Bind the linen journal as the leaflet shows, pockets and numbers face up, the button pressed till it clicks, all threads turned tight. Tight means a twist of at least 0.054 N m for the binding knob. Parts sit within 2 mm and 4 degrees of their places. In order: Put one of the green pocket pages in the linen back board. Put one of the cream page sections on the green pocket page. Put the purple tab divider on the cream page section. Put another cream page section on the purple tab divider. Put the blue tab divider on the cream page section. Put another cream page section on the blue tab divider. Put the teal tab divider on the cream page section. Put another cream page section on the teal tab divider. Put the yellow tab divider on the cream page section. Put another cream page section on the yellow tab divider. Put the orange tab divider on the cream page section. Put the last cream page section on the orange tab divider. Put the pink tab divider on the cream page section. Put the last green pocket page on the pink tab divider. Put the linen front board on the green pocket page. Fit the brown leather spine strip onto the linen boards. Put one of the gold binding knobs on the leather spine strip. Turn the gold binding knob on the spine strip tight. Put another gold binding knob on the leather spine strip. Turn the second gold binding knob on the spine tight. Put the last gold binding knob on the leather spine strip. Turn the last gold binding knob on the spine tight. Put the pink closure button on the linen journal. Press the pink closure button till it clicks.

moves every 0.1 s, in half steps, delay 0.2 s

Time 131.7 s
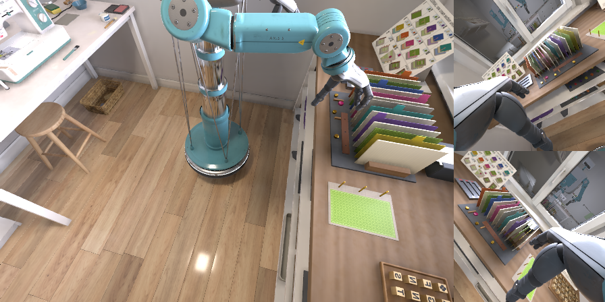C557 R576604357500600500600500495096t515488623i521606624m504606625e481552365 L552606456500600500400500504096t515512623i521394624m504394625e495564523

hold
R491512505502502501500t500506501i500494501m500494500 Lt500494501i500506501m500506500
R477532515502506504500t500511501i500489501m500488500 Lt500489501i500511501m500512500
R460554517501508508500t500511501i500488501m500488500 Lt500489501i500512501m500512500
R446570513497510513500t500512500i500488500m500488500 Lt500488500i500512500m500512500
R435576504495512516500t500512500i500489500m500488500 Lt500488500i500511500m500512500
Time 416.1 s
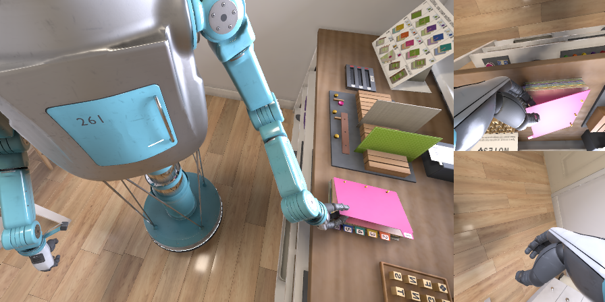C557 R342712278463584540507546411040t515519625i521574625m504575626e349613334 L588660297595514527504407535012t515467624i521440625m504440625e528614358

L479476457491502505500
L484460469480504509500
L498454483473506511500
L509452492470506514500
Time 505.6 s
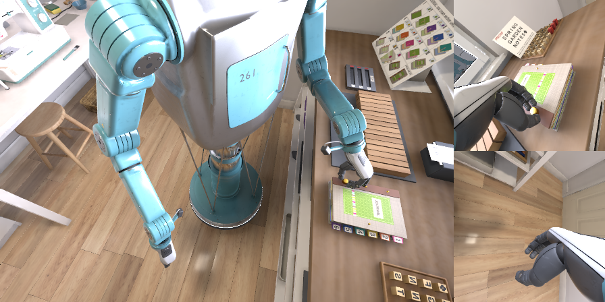C557 R440712279451584524540546421040t515519625i521574625m504575626e426613335 L601664326499600500423499564017t515469624i524437626m507437625e576617416

Lt500499500i499502499m500500499
L500500500500510500500t500497499i499502499m499503498
L500500500500550500500t500493498i499504499m499504498
L500500500500588500500t501490497i499506498m500506498e587468558
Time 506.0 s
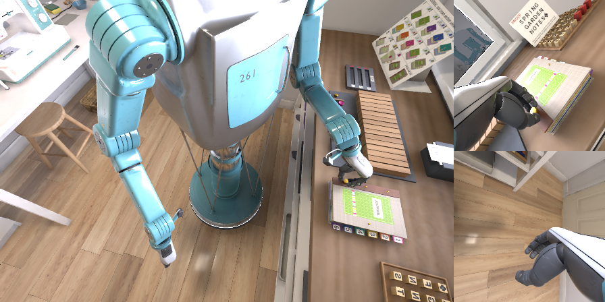C557 R440712279451584524540546421040t515519625i521574625m504575626e426613335 L601664326500600500413500550012t516467624i524440626m507439626e569620411

L499500502500604500500t500492497m500505498
L499500502499608502500t500491497
L499500502499606502500
L500500503500602503500
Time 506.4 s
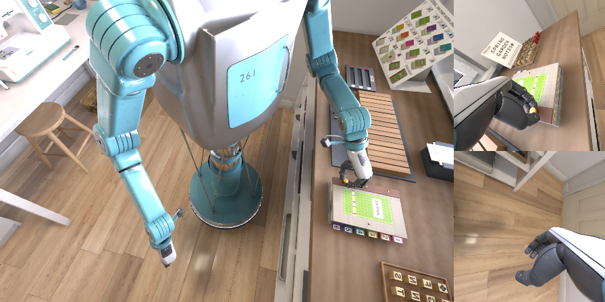C557 R440712279451584524540546421040t515519625i521574625m504575626e426613335 L601664326501600501467499594010t515466624i524442625m506440625e590610421

L502500501500598503500
L503500503500594503500
L504498501499596502500
L503498500499604502500
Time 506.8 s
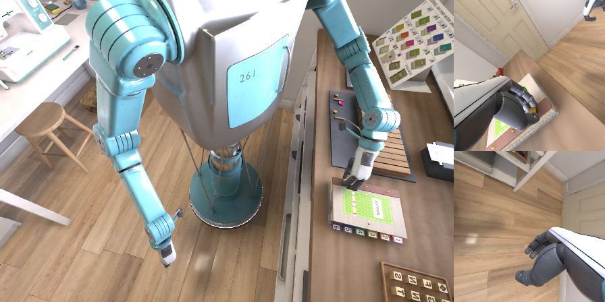C557 R440712279451584524540546421040t515519625i521574625m504575626e426613335 L601664326501600501539499592010t515466624i524441625m506440625e606598416

L501498498499608502500
L500500497502608501500
L500498497502608501500
L500498497500608500500
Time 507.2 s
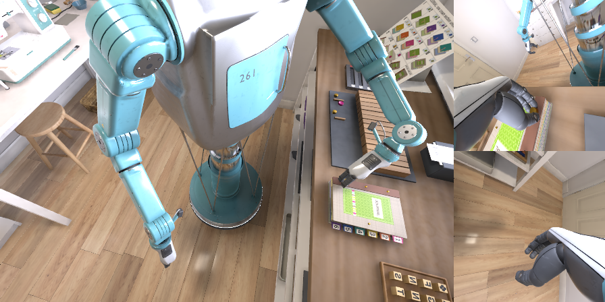C557 R440712279451584524540546421040t515519625i521574625m504575626e426613335 L602664327500600500588500547010t515466624i524441625m506440625e607595403

L498498499500608500500
L497498497501606498500t500493498e451460386
L500498497501578498500t500497499i499502499m500502499
L500498497501538498500t500499500i500499500m500499500
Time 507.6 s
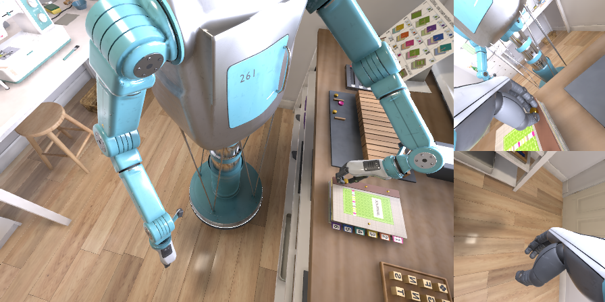C557 R440712279451584524540546421040t515519625i521574625m504575626e426613334 L602664326500600499592500461010t515466624i524442625m506441625e600587372

L498498499501484498500t500501500i500499500m500498500
L500500500501430498500t500501500i500498500m500498500
L500500500500400500500m500498500
L500500503499394502500e549528617
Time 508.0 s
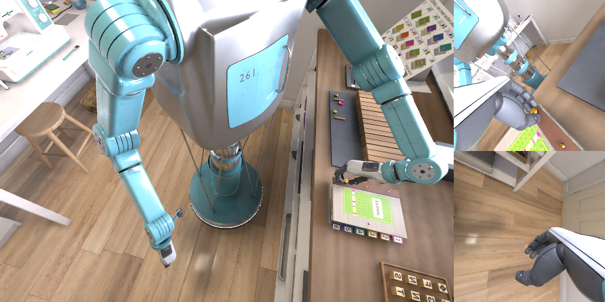C557 R440712279451584524540546421040t515519625i521574625m504575626e426613334 L602664326500600500591500460014t516468624i524440625m506439625e598586369

L499500502499392502500
L499500502499392502500
L499498502499394502500
L499500502500396500500
